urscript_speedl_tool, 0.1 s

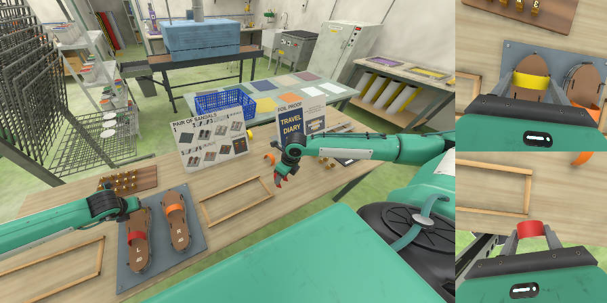R 245 582 394, 0 100 0, 73 0 68, 54. L -403 639 266, -14 94 31, 91 0 41, 78. Base. Head -23 46. Camera 1523, 0 72 69, 100 0 0

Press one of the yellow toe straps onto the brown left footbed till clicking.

speedl(in_tool([0.000, 0.000, 0.000, 0.00, 0.00, 0.00]), a=5) # right
rq_move(150) # right
speedl(in_tool([0.000, 0.000, 0.000, 0.00, 0.00, 0.00]), a=5) # left
rq_move(93) # left
set_base([0.000, 0.000, 0.00])
set_head([0.00, 0.00])
